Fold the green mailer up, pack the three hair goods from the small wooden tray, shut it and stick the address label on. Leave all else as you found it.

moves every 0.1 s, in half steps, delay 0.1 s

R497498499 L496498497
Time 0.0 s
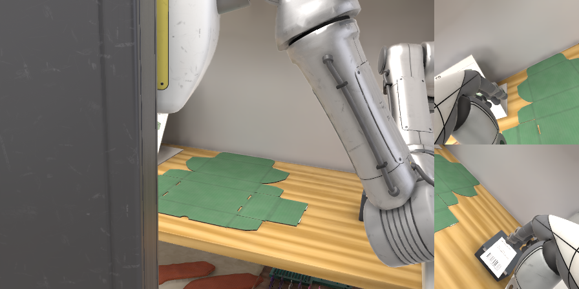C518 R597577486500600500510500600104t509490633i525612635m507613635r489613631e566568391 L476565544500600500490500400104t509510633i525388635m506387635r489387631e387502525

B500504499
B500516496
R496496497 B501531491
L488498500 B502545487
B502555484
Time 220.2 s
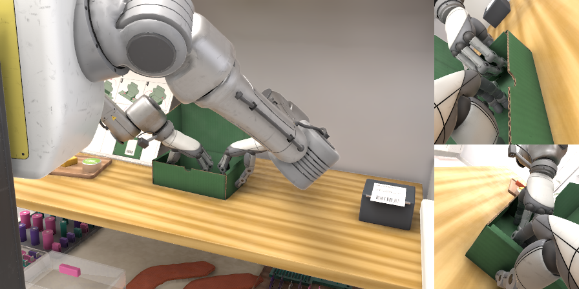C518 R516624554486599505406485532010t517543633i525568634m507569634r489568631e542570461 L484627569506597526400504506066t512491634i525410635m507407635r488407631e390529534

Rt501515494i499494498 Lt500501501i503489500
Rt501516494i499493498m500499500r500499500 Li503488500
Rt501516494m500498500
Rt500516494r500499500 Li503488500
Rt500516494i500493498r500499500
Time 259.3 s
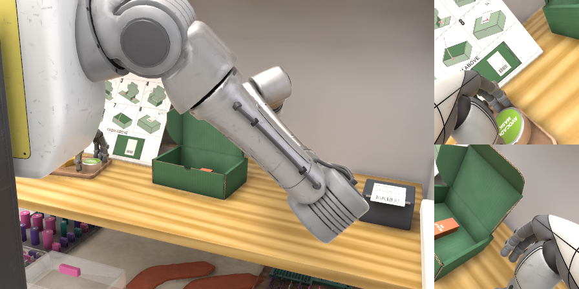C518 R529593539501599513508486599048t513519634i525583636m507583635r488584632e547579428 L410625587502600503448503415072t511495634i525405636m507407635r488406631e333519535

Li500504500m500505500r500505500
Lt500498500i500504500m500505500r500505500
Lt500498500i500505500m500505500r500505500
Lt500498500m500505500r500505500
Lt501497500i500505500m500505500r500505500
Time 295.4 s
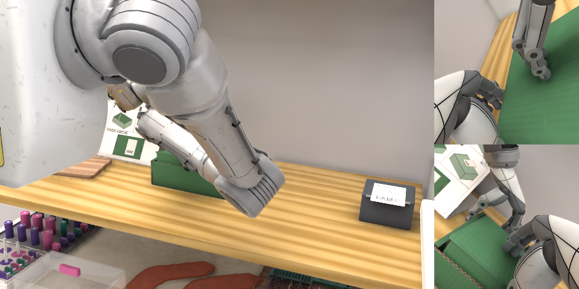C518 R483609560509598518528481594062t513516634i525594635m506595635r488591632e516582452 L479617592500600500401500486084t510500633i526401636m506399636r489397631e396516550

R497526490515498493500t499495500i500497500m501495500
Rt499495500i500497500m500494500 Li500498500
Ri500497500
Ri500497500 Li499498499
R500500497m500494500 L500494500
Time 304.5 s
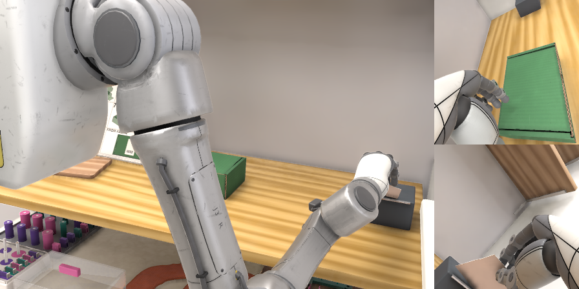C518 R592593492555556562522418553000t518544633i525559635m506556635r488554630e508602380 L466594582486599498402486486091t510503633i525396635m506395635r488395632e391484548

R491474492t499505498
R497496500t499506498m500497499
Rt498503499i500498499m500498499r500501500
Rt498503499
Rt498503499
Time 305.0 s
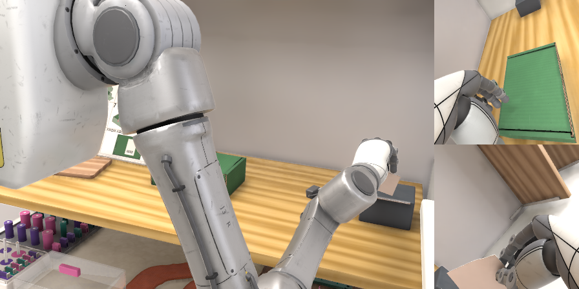C518 R590587490555556562522418553000t518544633i525559634m506556635r488555630e511599375 L466595582486599498402486486091t510503633i525396635m506395635r488395632e391484548

Rt498504499i499498500e512496498
Rt498504499r500501500e519490492
Rt498504499e525486489
R499498498t498504499e525486489
Rt498504499m500497499e528484487
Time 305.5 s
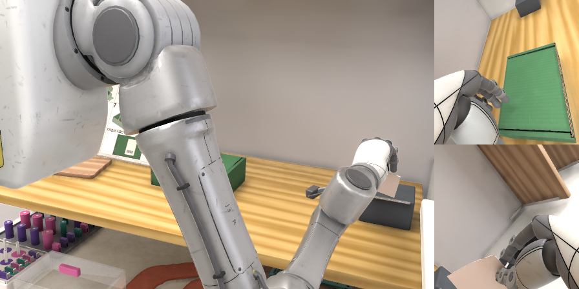C518 R590587490555556562522418553000t518544634i524559635m506556635r488556630e514598373 L466594582486599498402486486091t510503633i525396635m506395635r488395632e391484548

Rt498504498i500497499r500501501e530482485
Rt498505498e532480486
Rt498504498e531480487
Rt498505498r500499500
Rt498505498
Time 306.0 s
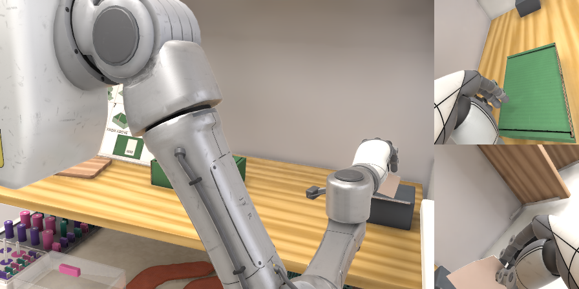C518 R590587490555556562522418553000t517544633i525558635m507555635r488557631e521593368 L466594582486599498402486486091t510503633i525396635m506395635r488395632e391484548

Rt497505499
Rt497505499r500499500
Rt497505498
R484480509t497505498
R461456525500498500500t497505498r500499500
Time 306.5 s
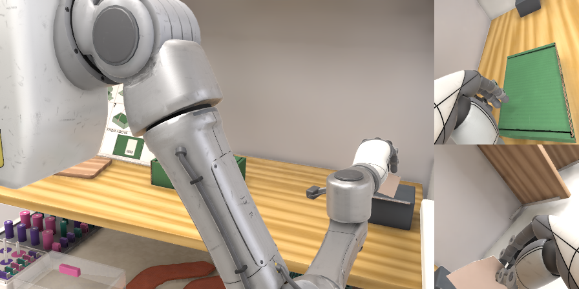C518 R590587490555556562522418553000t517544634i525558635m507555635r488556631e521592367 L466594582486599498402486486091t510503633i525396635m506395635r488395632e391484548

R434456543498498501500t497506498
R415478557t497507498i499497499m500497499e546480529
R406494565496500501500t497508498i499496499r500499499
R402496568t497508497
R401496566496500501500t497508497m499496498
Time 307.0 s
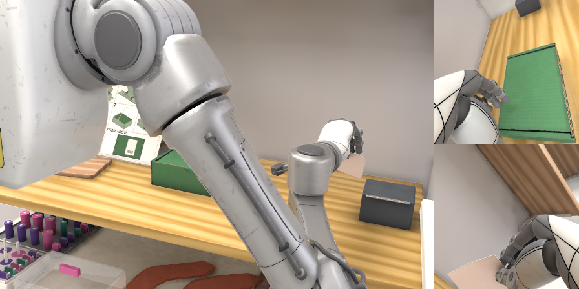C518 R572581503554557562523420555000t517544634i524558635m507556635r488554631e533586371 L466594582486599498402486486091t510503633i525396635m506395635r488395632e391484548

R401498566t497509497i499495498e481530579
R401498566497500503500t497509497e479528583
R401498566t497509497m500496498e469530587
R402498568496498501500t497509497e463528589
R404498566t497508497e456526590
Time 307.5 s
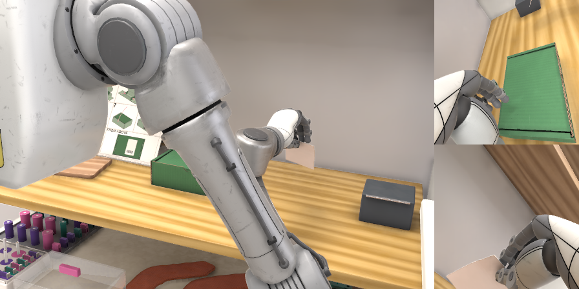C518 R547581521554559560524421557000t517544634i524558635m506555635r488554630e527594390 L466594582486599498402486486091t510503633i525396635m506395635r488395632e391484548

R404498566497500503500t497508497e452522588
R403498565497500503500t497507498i500497499r500501500e448518590
R403498565t496508497i500496498e446512588
R406498565497500500500t496509497e442508586
R406498565497500503500t496508497e448498587
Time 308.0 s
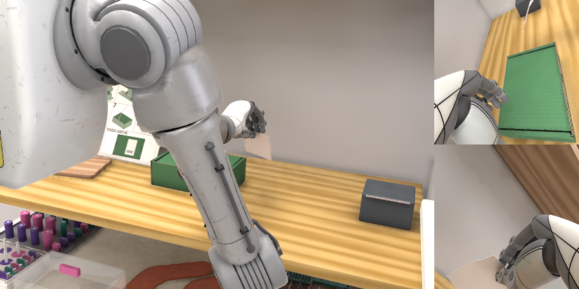C518 R522581538553561558525423559000t517544634i525558635m506555635r488555630e514600412 L466594582486599498402486486091t510503633i525396635m506395635r488395632e391484548

R404498566497498503500t496508497e476482592
R404498566497498503500t496508497e504466600
R407500566t496508497i499496499e506456605
R427512568497500503500t496508497e486462591
R453532574t496508497e471472574
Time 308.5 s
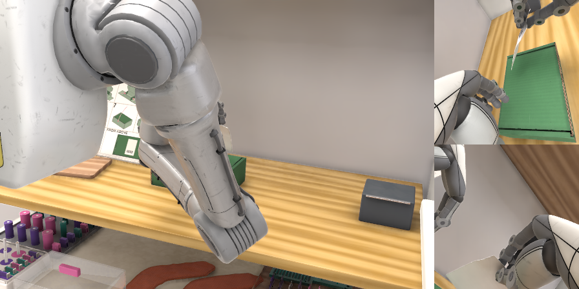C518 R498582556553563557525425560000t518544634i525558635m506555635r488555630e508595436 L466594582486599498402486486091t510503633i525396635m506395635r488395632e391484548

R478534558t496508497
R495518528t496508497
Rt496508497
Rt497507498r500501500
Rt497505498i500497499
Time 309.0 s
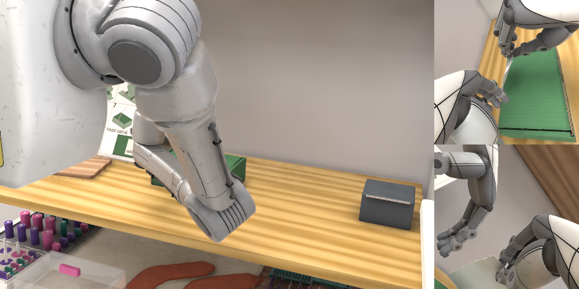C518 R493587566552564556526425561000t518544634i525558635m506555635r488555630e503591447 L465594582486599498402486486091t510503633i525396635m506395635r488395632e391483548

Rt497505498
Rt497506498r500501501
Rt497506498i499498499m500497499
R503500497t497506498
Rt497506498r500499500
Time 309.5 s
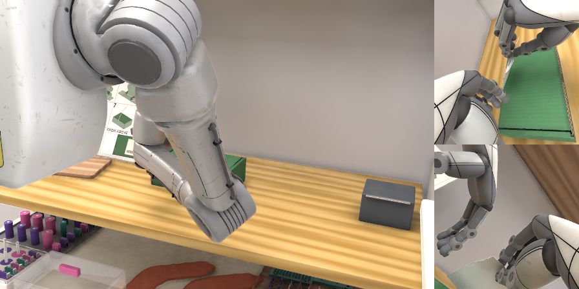C518 R494587566552564556526426561000t517544634i525558635m507555635r488557631e504591447 L465595582486599498402486486091t510503633i525396635m506395635r488395632e391483548

Rt497506498
Rt497506498
R500500497500502500500t497506498
R499512498500510500500t497506498
R499524498500514500500t497506498r500499500
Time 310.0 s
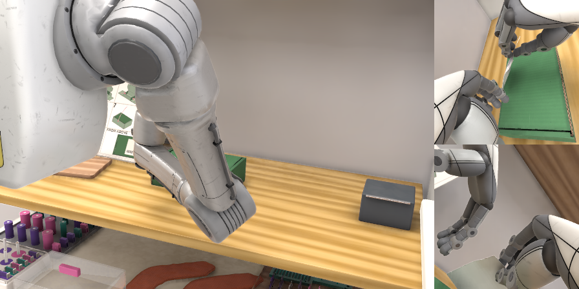C518 R494588566552565556527426561000t517544634i525558635m507555635r488556631e503591447 L465594582486599498402486486091t510503633i525396635m506395635r488395632e391483548

R498526494500512500500t497506498
R498526491t497507498
R494524484503500497500t497507498
R493524477505498496500t497507498 L508500494
R492526472507500496500t497507497r500499500 L530506480500496500500
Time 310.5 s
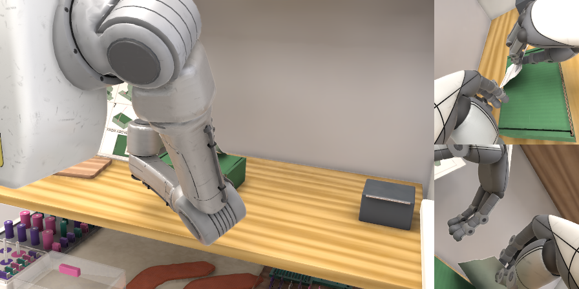C518 R493595564557563553530425558000t517543634i525558635m507555635r488555631e499592446 L465595582486599498402486486091t510503633i525396635m506395635r488395632e391483548

R492528475507500496500t497507497 L555514466500492500500
R493534477507500496500t497507498 L568520460501490502500
R493538477507500496500t497507498 L570526461501490502500
R494538481510500497500t497507498 L561538466502492499500
R494532487507500496500t497506498r500499500 L548546473
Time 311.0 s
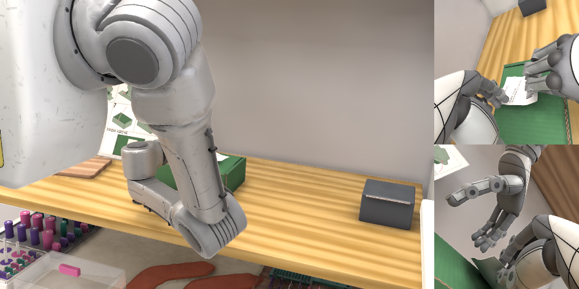C518 R491604558559558557527420553000t517543634i525558635m507555635r488554631e499595441 L480600574486599497403485479091t510503633i525396635m506395635r488395632e403485546

R496520493t497506498 L525540484
Rt498504499m500498499 L508528494
R497496497t499501500i500499500m500499500r500501500 L497520497
R500494497t500500499i500501500m500501500 L497516497500500500500
R502494499t500500499r500502500 L496518498
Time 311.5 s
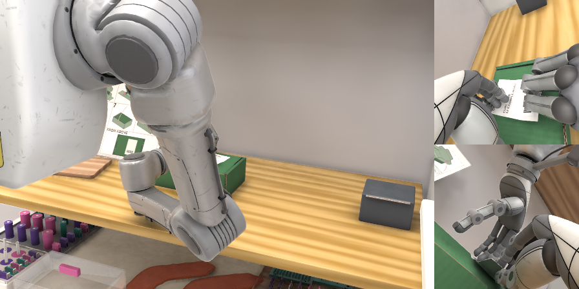C518 R490607557560555558526418551000t517542635i525558635m507555636r488553631e499596439 L485608572487599498403487478091t510503633i525396635m506396635r488395632e408493546

R503494500t500499500i500502500r500502500 L496522498
Rt500499500i500502500m500501500r500502500
Rt499496500i500504500m500504500r500504500
Rt499492500i500508501m500509500r500509500 Lm500497502
Rt498487500i500511501m500513500r500513500
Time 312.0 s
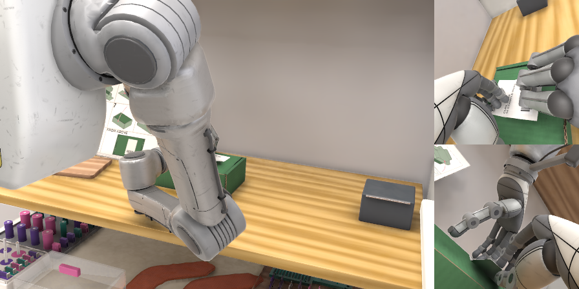C518 R491606557560555558526418551004t517540634i525561635m507558636r488557631e499596440 L485608572489599498403489479090t510503633i525396635m507397634r488395632e407496547

Rt498486500 Lm499496503
Rt498488500i500504500r500508500 Li499499501
Rt498490500 Lm499495503
R498494494 Li499500500m498494502
R498494491500500500500t499494500 Lm498493502
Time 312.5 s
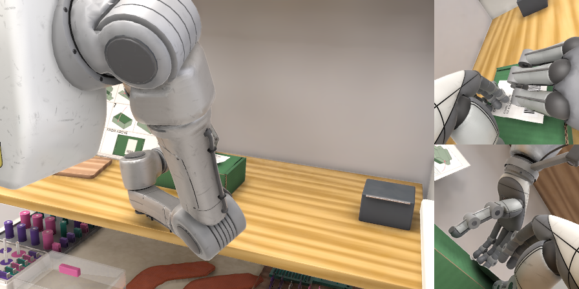C518 R491606558560555558526418551026t515528634i525571636m507570636r488571631e499595440 L485608572490599499403490479090t510503633i525395636m507398635r488395632e406496547

R495494488 Li500501499m498492502
R494496484t499496500
R493496482t500500501e505502493 Lm498491502
R495500485t501505501e506500495 Lm499491502
R495500485t501506501
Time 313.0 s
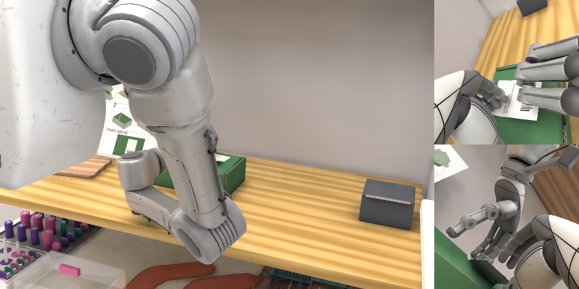C518 R489605555559555558526418551030t514524634i525571635m507570636r488571631e499596438 L485608572490599499403490479090t510503633i524396635m506397635r488395632e406496547

R496502483t501505500 Lm499491502
R492500478 Lm499491502
R490500477
R495500485 Lm499490501
hold
